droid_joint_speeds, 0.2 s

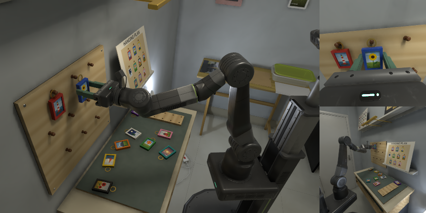R joints -5 28 79 -119 32 123, 766 -11 487, 92 -38 0, -38 -92 0, 57. Torso joints 419. Base. Camera 574 741 953, -10 -80 -59, -100 8 6

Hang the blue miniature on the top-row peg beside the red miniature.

[0.05, 0.09, -0.12, -0.01, -0.06, -0.01, 0.57, 0.000, 0.000, 0.000, 0.00]
